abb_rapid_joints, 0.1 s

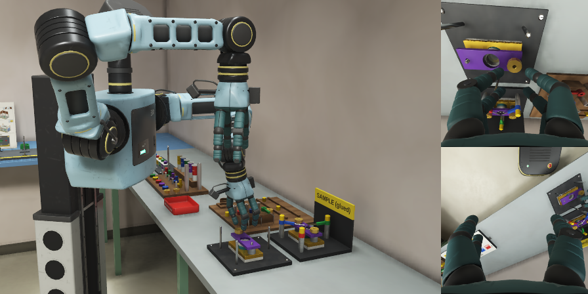R joints -10 132 32 109 -45 91 125, 389 -272 381, 0 0 -100, 0 100 0, 112, tips 19 -66 131, 19 66 131, -19 66 131, -19 -66 131. L joints 95 32 -111 123 -107 79 -142, 380 96 90, 17 11 -98, -57 82 0, 32, tips 19 24 131, 19 -24 131, -19 -23 131, -19 23 131. Torso joints 662. Base. Camera 509 -1156 566, -16 97 -20, 99 16 1
T_ROB_R: MoveAbsJ [-9.7,132.2,31.6,109.0,-45.2,90.6,125.0], vmax, fine, tool0;
T_ROB_R: g_MoveTo 111.7;
T_ROB_R: Set_thumb [18.6,-65.9,131.2];
T_ROB_R: Set_index [18.6,65.7,131.2];
T_ROB_R: Set_middle [-18.6,65.7,131.2];
T_ROB_R: Set_ring [-18.6,-65.7,131.2];
T_ROB_L: MoveAbsJ [95.1,32.4,-111.1,123.2,-106.7,79.3,-141.9], vmax, fine, tool0;
T_ROB_L: g_MoveTo 32.1;
T_ROB_L: Set_thumb [18.7,24.1,131.1];
T_ROB_L: Set_index [18.6,-24.1,131.2];
T_ROB_L: Set_middle [-18.6,-23.3,131.3];
T_ROB_L: Set_ring [-18.6,23.1,131.2];
Set_torso [662.3];
Set_base [0.0,0.0,0.0];

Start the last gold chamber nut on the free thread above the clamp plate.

T_ROB_R: MoveAbsJ [-9.8,132.1,31.5,109.3,-45.4,90.3,125.1], vmax, fine, tool0;
T_ROB_L: MoveAbsJ [96.6,33.7,-109.4,121.8,-101.7,83.5,-127.7], vmax, fine, tool0;
T_ROB_L: g_MoveTo 31.9;
T_ROB_L: Set_thumb [18.6,24.7,131.4];
T_ROB_L: Set_index [18.6,-23.8,131.1];
T_ROB_L: Set_middle [-18.6,-23.6,131.3];
T_ROB_L: Set_ring [-18.6,23.6,131.3];
Set_torso [665.0];
Set_base [-0.3,0.1,0.0];
